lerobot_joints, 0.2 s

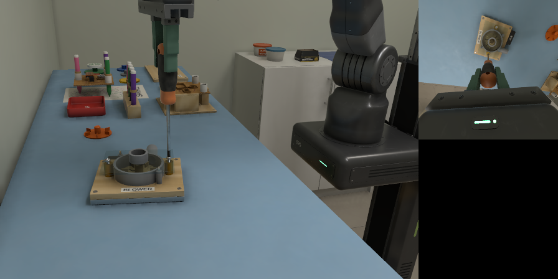R joints -26 34 65 0 82 -168, 580 177 1048, -1 0 -100, 23 -97 0, 31. Torso joints 409. Base. Camera 682 799 1172, -26 -89 -38, -96 27 3
{"j1.pos": -25.6, "j2.pos": 33.8, "j3.pos": 64.8, "j4.pos": 0.0, "j5.pos": 81.9, "j6.pos": -168.0, "grip.pos": 28, "t1.pos": 409.2, "forward.pos": 0.0, "left.pos": 0.0, "turn_left.pos": 0.0}

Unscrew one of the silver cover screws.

{"j1.pos": -25.5, "j2.pos": 33.6, "j3.pos": 64.2, "j4.pos": 0.0, "j5.pos": 82.8, "j6.pos": -161.3, "grip.pos": 19, "t1.pos": 409.1, "forward.pos": 0.0, "left.pos": 0.2, "turn_left.pos": 0.0}
